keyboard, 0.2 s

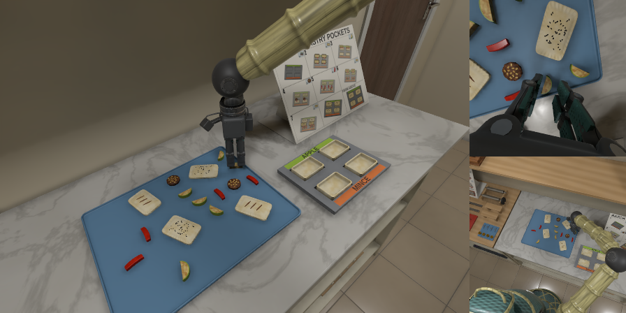R -23 452 533, -1 100 0, -4 0 100, 31. Base. Camera 499, -4 65 76, 100 6 0

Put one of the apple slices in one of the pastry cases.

> f12 x1
